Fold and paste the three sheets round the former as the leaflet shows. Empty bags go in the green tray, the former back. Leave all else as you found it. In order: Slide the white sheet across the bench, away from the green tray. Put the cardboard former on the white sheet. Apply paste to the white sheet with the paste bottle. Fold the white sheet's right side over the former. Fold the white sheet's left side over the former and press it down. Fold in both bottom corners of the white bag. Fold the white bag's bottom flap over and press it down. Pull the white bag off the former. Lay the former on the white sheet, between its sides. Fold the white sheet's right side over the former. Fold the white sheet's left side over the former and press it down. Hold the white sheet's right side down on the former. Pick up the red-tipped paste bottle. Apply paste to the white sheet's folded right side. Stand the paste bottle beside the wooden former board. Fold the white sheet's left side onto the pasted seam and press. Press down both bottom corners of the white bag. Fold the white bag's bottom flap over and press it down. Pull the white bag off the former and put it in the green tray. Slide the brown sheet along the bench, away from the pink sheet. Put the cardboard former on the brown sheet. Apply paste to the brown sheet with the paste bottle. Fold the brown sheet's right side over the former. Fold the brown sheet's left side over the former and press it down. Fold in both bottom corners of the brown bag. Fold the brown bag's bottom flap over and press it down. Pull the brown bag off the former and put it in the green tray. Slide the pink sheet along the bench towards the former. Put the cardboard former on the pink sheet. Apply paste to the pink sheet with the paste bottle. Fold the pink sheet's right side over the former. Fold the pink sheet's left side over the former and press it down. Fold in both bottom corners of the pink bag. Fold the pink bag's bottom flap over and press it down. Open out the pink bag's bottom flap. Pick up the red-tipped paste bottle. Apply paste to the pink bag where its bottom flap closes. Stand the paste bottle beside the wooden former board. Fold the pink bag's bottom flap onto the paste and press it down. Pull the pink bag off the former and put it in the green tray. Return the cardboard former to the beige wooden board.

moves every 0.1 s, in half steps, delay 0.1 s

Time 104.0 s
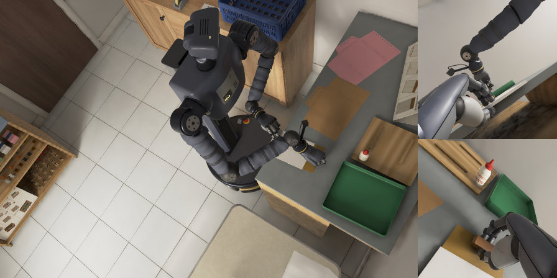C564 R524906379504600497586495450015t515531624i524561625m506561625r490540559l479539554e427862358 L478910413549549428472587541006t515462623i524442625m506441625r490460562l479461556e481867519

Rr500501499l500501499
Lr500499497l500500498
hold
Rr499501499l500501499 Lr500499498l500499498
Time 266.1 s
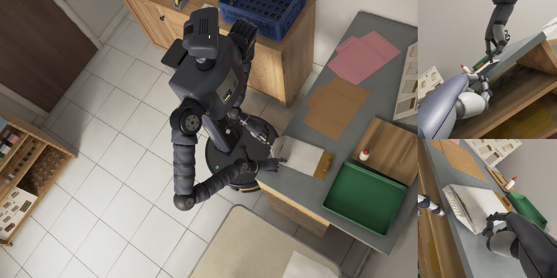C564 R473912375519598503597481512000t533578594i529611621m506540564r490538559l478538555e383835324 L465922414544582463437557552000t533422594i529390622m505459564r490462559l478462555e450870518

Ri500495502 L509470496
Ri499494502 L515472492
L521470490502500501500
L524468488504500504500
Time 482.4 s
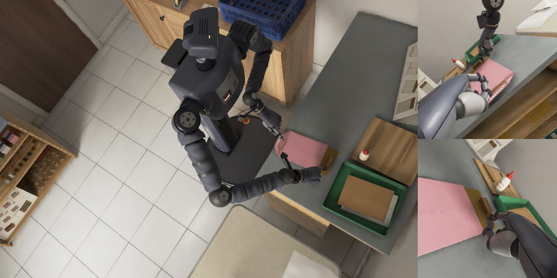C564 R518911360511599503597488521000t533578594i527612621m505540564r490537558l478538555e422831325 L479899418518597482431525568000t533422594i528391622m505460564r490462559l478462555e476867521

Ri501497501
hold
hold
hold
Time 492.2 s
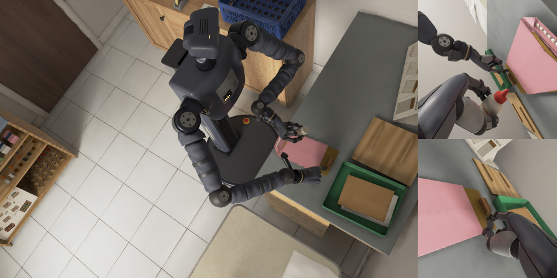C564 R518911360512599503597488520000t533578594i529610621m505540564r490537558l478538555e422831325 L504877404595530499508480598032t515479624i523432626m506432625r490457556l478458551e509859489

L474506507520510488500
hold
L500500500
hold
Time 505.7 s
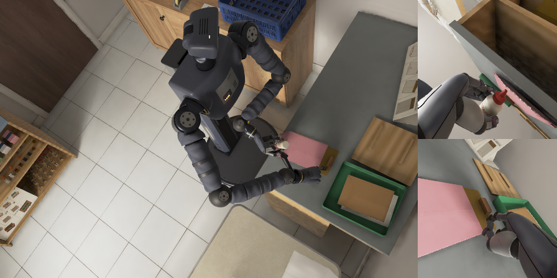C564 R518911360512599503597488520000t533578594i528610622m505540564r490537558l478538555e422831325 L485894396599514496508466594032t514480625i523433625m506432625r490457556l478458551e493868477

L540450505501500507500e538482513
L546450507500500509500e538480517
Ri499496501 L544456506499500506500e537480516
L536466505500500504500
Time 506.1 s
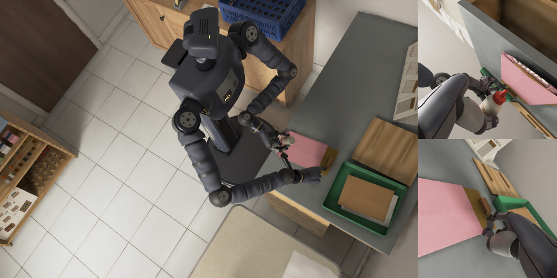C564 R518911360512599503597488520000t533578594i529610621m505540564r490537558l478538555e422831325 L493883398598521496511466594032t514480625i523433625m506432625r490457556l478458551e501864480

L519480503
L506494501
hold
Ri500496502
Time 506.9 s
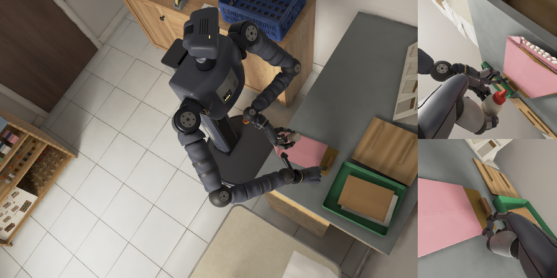C564 R518911360512599503597488520000t533578594i529610622m505540564r490537558l478538555e422831325 L499878398597524497510472595032t514480625i523433625m506432625r490457556l478458551e505862483

L533490496449478521500e496502525
Ri500496501 L534488495445478521500e496502525
L536488496443478521500e493506523
L537488498443476521500e489508521
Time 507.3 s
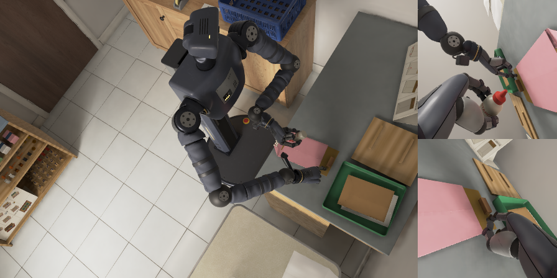C564 R518911360512599503597488520000t533578594i529610621m505540564r490537558l478538555e422831325 L506876397591540500494515599032t514480625i523433625m506432625r490457556l478458551e504863489

L535488497442476522500e487508516
L535488497444478523500e487508513
L536488496444478523500e484508510
L535488497443476521500e484508505
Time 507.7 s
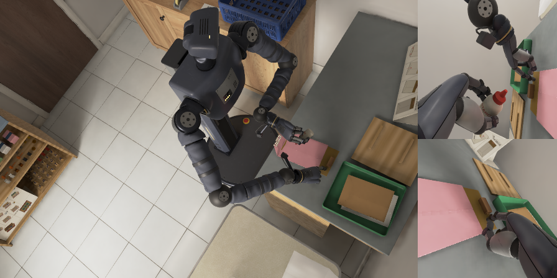C564 R518911360512599503597488520000t533578594i529610621m505540564r490537558l478538555e422831325 L513874397585553495474548584032t514480625i523433625m506432625r490457556l478458551e502864492

L537488498443476521500
L537488498444476523500t502487497i500504499
L538492496444476523500
L544498493444478523500e487508494
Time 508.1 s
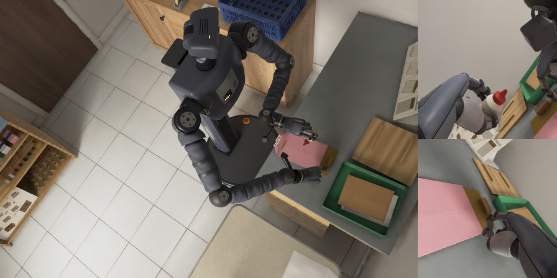C564 R518911360512599503597488520000t533578594i529610621m505540564r490537558l478538555e422831325 L521872396577562485451572550032t515480625i523433625m506432625r490457556l478458551e497866493

L554506491445482526500e495504493
Ri499496502 L568514485443484529500e496502494
L580526480444486532500e500500491
L588530477445488530500e503498486
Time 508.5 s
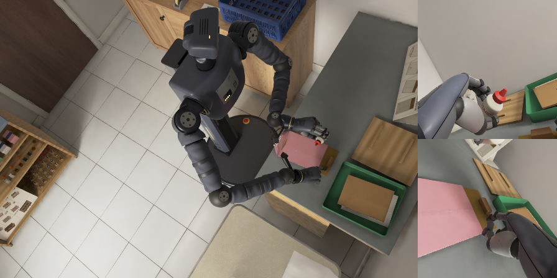C564 R518911360512599503597488520000t533578594i529610621m505540564r490537558l478538555e422831325 L535874393565567464430571504032t516479624i524432625m506432625r490457556l478458551e495867491

L588532477445488530500e504498484
L588534477444488532500e504498478
L589536475443488534500t499487497i499505499e505498473
Ri500496501 L589536475444488532500e507496468
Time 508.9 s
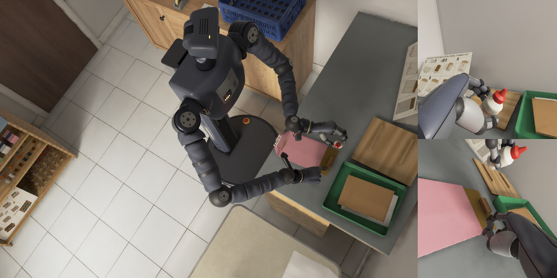C564 R518911360512599503597488520000t533578594i529610622m505540564r490537558l478538555e422831325 L551881387556562445418551474032t516479624i524432625m506432625r490457556l478458551e496867488

L586536476446490531500e509494464
L578538479450490529500e508492462
L566538480456490525500
L543540486470494519500
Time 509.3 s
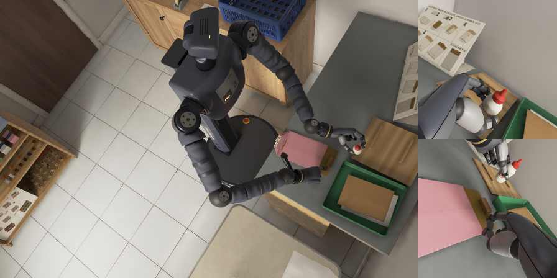C564 R518911360512599503597488520000t533578594i529610621m505540564r490537558l478538555e422831325 L572890381548545425413511451032t514479624i523432625m506431626r490457556l478458551e498865477

L524542492484498510500
L509538496492500503500
L503530499
L500522500
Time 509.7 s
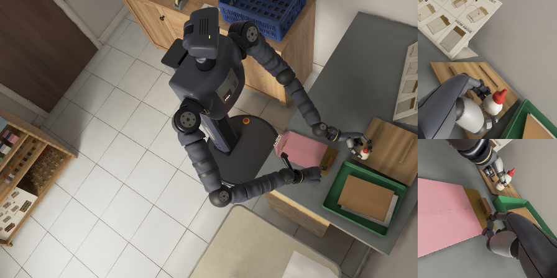C564 R518911360512599503597488520000t533578594i529610621m505540564r490537558l478538555e422831325 L576898379547538420414499449032t514479624i523432625m506431626r490457556l478458551e497865474

L500514500500500500500
L500510500
L500510500500500500500
hold
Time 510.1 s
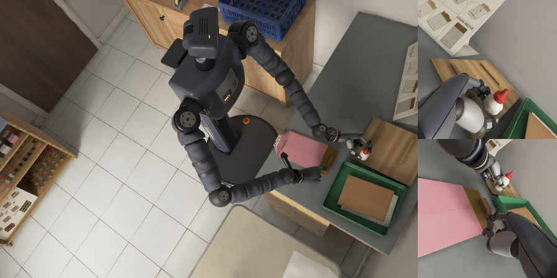C564 R518911360512599503597488520000t533578594i529610621m505540564r490537558l478538555e422831325 L576900379547537420414499449032t515479624i524432625m507431625r490457556l478458551e497865473

hold
L503502499500500500500
hold
hold
L500502500
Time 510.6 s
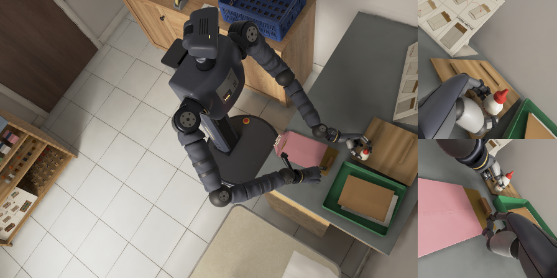C564 R518911360512599503597488520000t533578594i529610621m505540564r490537558l478538555e422831325 L577900379547537420414500449032t515479624i524432625m506431625r490457556l478458551e497865473

hold
L503500499
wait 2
L500502500
Lt501491499i499504499m500505499
Lt500497500i500501500m500502500
Lt500501500i500499500m500499500
Lt500502500i500498500m500498500
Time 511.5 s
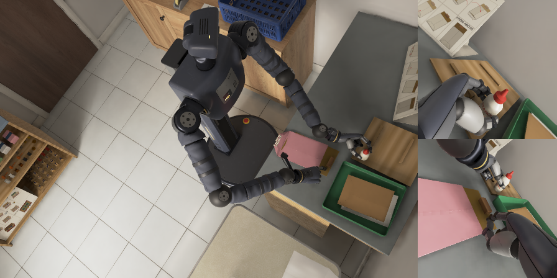C564 R518911360512599503597488520000t533578594i529610621m505540564r490537558l478538555e422831325 L577900379547537420414500449036t515481624i524430625m507430626r490457556l478458551e497865473

Lt500503500i500497500m500497500
Lt500504500i500496500m500496500
Lt500511500i500487500m500487500r500501504l500501504
Lt500509500i500487500m500487500l500501503
Li500490500r500502507l501502506
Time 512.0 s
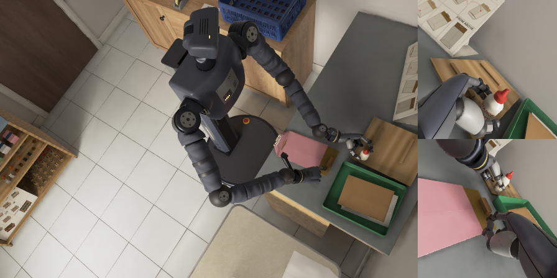C564 R518911360512599503597488520000t533578594i529610621m505540564r490537558l478538555e422831325 L577900379547537420414500449052t515488624i524422626m507421626r490458558l478459553e497865473

Lr500501504l500501503
Lr500500502l500500503
Lr500500502l500500502
Lr500501503
hold
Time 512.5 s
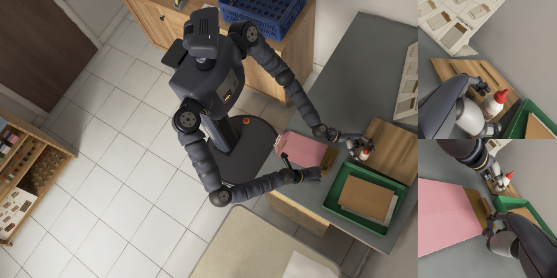C564 R518911360512599503597488520000t533578594i529610621m505540564r490537558l478538555e422831325 L577900379547537420414500449062t515492624i524415626m507415626r490459563l478460558e497865473

Lr500500502l501500501
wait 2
Ri499496502
hold
L499504502
L496506503502500501500
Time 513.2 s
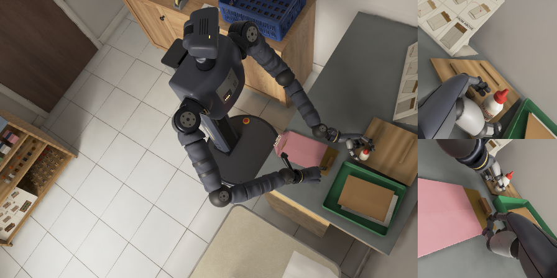C564 R518911360512599503597488520000t533578594i528610622m505540564r490537558l478538555e422831325 L576900379547537420414500449062t515492624i524415626m507415626r490460566l479460559e497865473

Ri500497501 L493496510
L489482521
L483470534
L476462539
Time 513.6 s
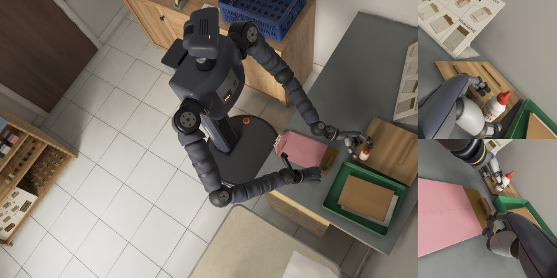C564 R518911360512599503597488520000t533578594i529610622m505540564r490537558l478538555e422831325 L574897383547538420414500449062t515492624i524415626m507415626r490460566l479460559e496866477

L470462541504504497500
L467468539509508496500e501500565
L459480533517516493500
L453490528525524490500
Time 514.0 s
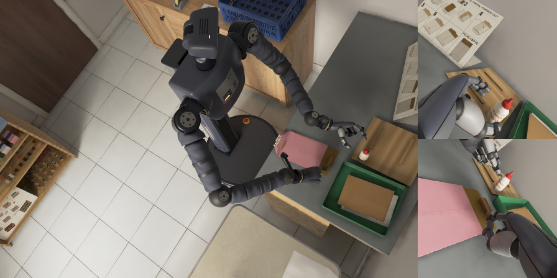C564 R518911360512599503597488520000t533578594i529610621m505540564r490537558l478538555e422831325 L567890392545541420412504453062t515492624i524415626m507415626r490460566l479460559e494868490

Ri500496501 L447496525529530488500
L445500524531532487500
L444502523532534485500e525472562
L444502523534534486500e529468557
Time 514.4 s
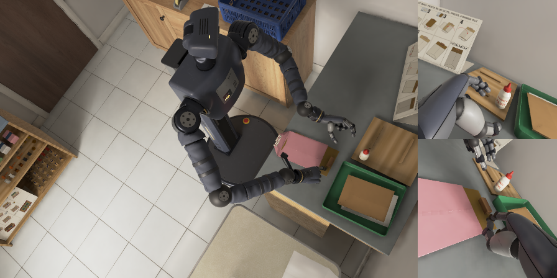C564 R518911360512599503597488520000t533578594i529610621m505540564r490537558l478538555e422831325 L554889397531556423405521477062t515492624i524415626m507415626r490460566l479460559e496865505

L444500523534532486500e527466549
L442500522533532488500e525466544
L443502521531534487500e528464538
R497506501 L445502521532534485500
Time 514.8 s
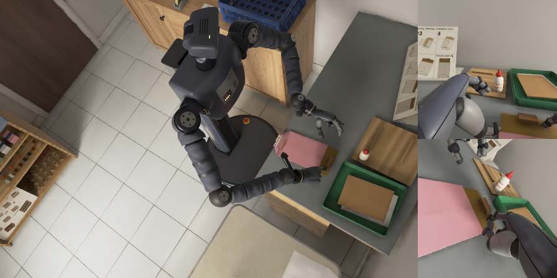C564 R518911360512599503597488520000t533578594i529610621m505540564r490537558l478538555e422831325 L541890403520572433406533508062t515492624i524415626m507415626r490460566l479460559e502858516

R504500502 L445500521534532486500
R509490504 L443502521533532488500
R507474504 L441502520533532488500
R504458502i499500500 L440502521534532486500
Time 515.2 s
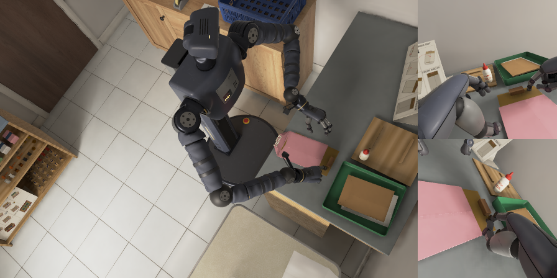C564 R519908360510599502597489520000t533578594i529606622m505540564r490537558l478538555e424830324 L526891409513587452418537543062t515492624i524415626m507415626r490460566l479460559e508849523

R497446501500502500500i500503499 L440500521534534486500e527472505
R496444503500506500500 L438502520533532488500e525476499
R509454509499514502500 L436502520530528488500
R521470515501524503500 L431506517527522491500
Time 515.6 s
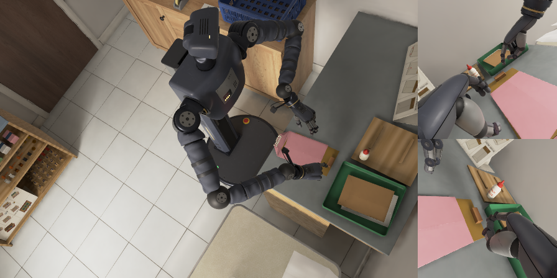C564 R520897361510599501598490515000t533578594i529609622m505540564r490537558l478538555e422826322 L512892414514595472435530569062t515492624i524415626m507415626r490460566l479460559e513845523

R529482522501530503500i500501500 L422510512519508494500
R533488523501534503500 L412512510511496496500
R533492523499534502500 L405514506504488500500e452560467
R535492524499534502500 L403514505504484502500e442560464
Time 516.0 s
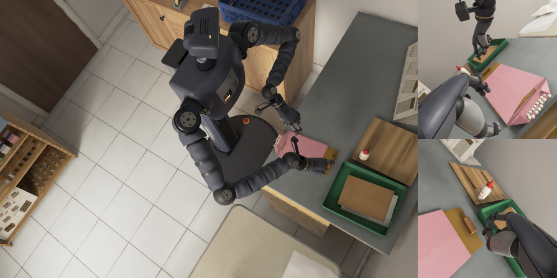C564 R526894365508600501599492493000t533578594i529610621m505540564r490537558l478538555e427831326 L496894417516597481436525573062t515492624i524415626m507415626r490460566l479460559e508851519

R535490524499536502500 L418512503502484501500e437554469
R535490524499536502500 L436510504502488501500e447540476
R535492524501534503500 L463506502500494500500
R536492522501534503500e554506545 L488502501500498500500
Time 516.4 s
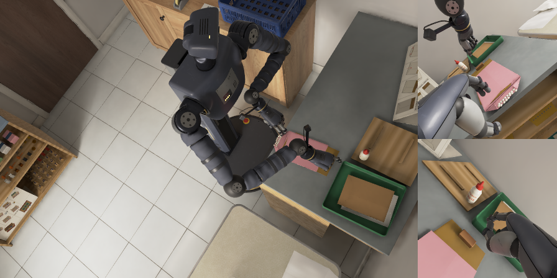C564 R533892370507600499594493467000t533578594i529610621m505540564r490537558l478538555e437836335 L480896418517597483429524566062t515492624i524415626m507415626r490460566l479460559e496863513

R532494521499530502500e550502543 L500502500
R527494518499524502500
R513496509499514502500
R503498504
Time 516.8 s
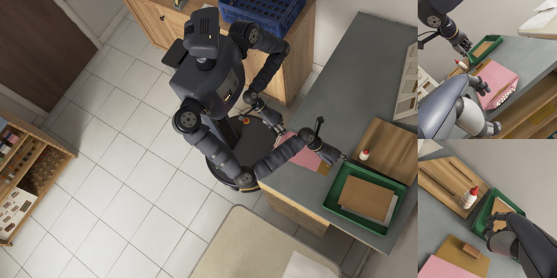C564 R539891375504600498585495448000t533578594i529610621m505540564r490537558l478538555e447837344 L479897418517597483429524566062t515492624i524415626m507415626r490460566l479460559e494864512

hold
R500500500500500500500
R500500500 Li500499500
Lt516491501i501490499m500496500r500500501
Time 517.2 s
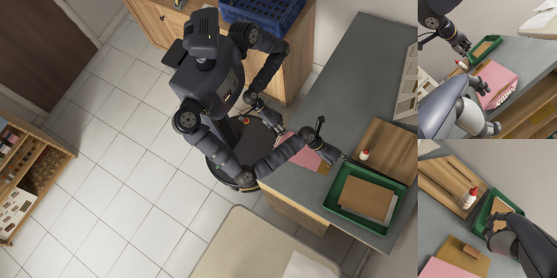C564 R539890375504600497585495447000t533578594i529610621m505540564r490537558l478538555e448837345 L479897418517597483429524566062t515492624i524415626m507415626r490460566l479460559e494864512

Lt542470494i502472493m500484501r499500517l500502505
Lt554447478i503453480m499460496r496474548l497494529
Lt538431461i502455475m498443482r492422546l488460544
Lt497429454i501475483m498452476r493402516l477425525
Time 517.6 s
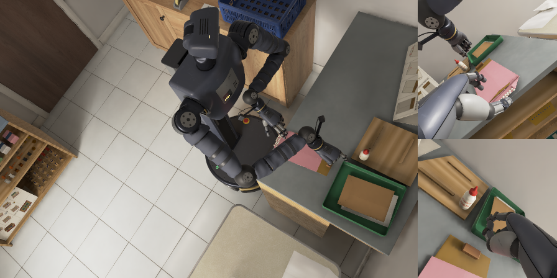C564 R539890375504600497585495447000t533578594i529610621m505540564r490537558l478538555e448837345 L479897418517597483429524566058t566455613i526377614m506386626r488451602l481459578e494864512

Lt484454469i500490492r496423484l483428500
Lt488481487i500495495m499495496r500475487l492463489
Lt495498500i501500500m500510509r501496497l498489492
Lt496508510i502509509m500553523r501522513l500505503
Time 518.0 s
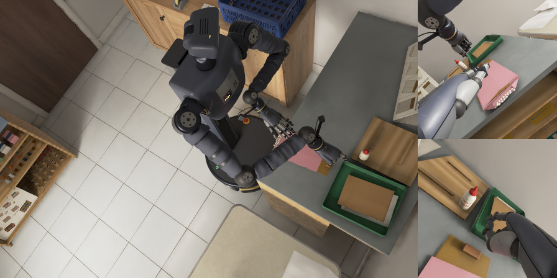C564 R539890375504600497585495447000t533578594i529610621m505540564r490537558l478538555e448837345 L479897418517597483429524566029t559398576i527358600m504350606r483363604l458386593e494864512

Lt488515515i502521516m501597499r505574509l509541512
Lt480520515i501526516m501593456r507597471l519574489
Lt479515509m500555442r505571444l518567459
Lt487508503r503527449l516533454
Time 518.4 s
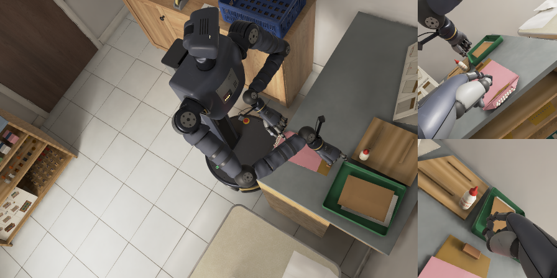C564 R539890375504600497585495447000t533578594i529610621m505540564r490537558l478538555e448837345 L479897418517597483429524566000t542415593i529384618m505456592r489453599l467449595e494864512

Lt494503501i500504502l505504472
Lt499503501m500500493r500500494l500500493
Lm500499495r500499495l500499496
Rt500494508i499499500m500499504 Lt500502500
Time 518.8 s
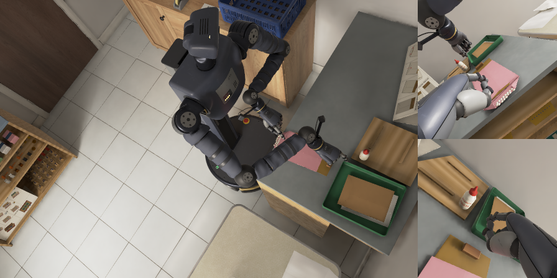C564 R539890375504600497585495447000t533578594i529610621m505540564r490537558l478538555e448837345 L479897418517597483429524566000t533421594i528390621m506460566r490463562l478463557e494864512

Rt497473524i498498502m500499522r500501501 Lr500500498
Rt490436532i496497503m500526553r500500502l501500501
Rt487426522i496496503m501560555r500501505l501501503
Rt486442507r500503507
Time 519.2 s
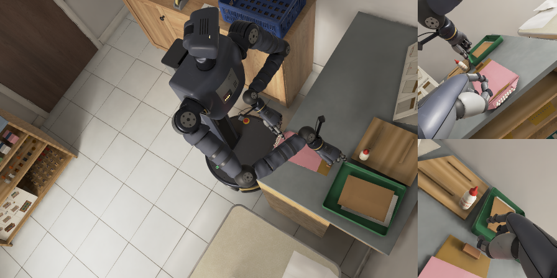C564 R539890375504600497585495447046t525523627i525607624m505561617r490538561l479538556e448837345 L479897418517597483429524566000t533422594i528390621m506460564r490463559l478462554e494864512

Rt490465496m501538509
Rm500519499r500502503l500500501
Rl500500501
Rt499497499
